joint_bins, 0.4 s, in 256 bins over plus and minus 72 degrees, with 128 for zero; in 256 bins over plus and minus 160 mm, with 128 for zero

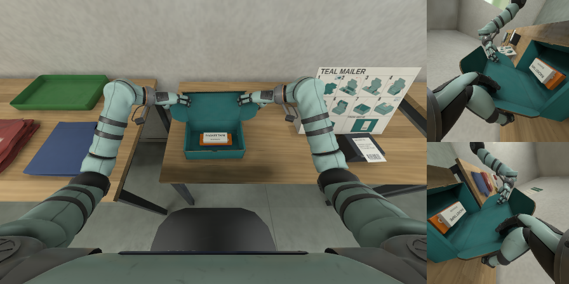R joints 37 28 -5 95 101 -89 -37, 549 -139 186, 39 29 -87, 7 94 34, 55, tips 12 6 104, 17 72 105, 4 76 105. L joints 36 27 -6 99 96 -87 -33, 542 131 187, 41 -26 -87, -12 94 -33, 56, tips 12 -6 104, 18 -73 106, 5 -76 105. Torso joints 262. Base. Head 0 52. Camera 122 0 595, 53 0 -85, 0 -100 0

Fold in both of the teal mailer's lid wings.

117 121 128 150 91 138 153 155 128 128 128 128 124 128 128 123 128 119 120 127 148 90 134 154 161 128 128 128 128 132 128 128 132 128 128 128 128 128 128 128
